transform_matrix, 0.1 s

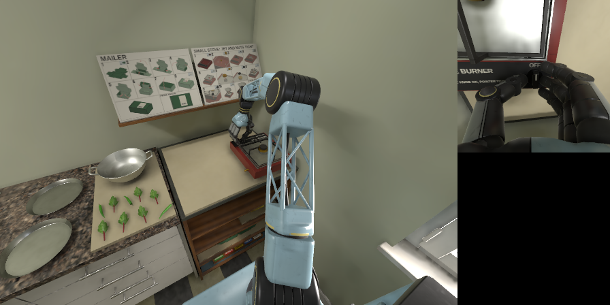R 785 -294 117, 1 12 -99, 3 99 12, 23, tips 0 -25 176, 30 22 178, 0 22 178, -30 21 178. Camera 17 165 725, 70 -35 -63, -45 -89 0
matrix: -1.000 0.026 0.006 0.785 0.027 0.992 0.121 -0.294 -0.003 0.121 -0.993 0.117; gripper: 0.023; thumb: 0.000 -0.025 0.176; index: 0.030 0.022 0.178; middle: 0.000 0.022 0.178; ring: -0.030 0.021 0.178

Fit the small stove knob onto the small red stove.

matrix: -1.000 0.021 0.008 0.785 0.022 0.994 0.106 -0.293 -0.005 0.106 -0.994 0.117; thumb: 0.000 -0.024 0.176
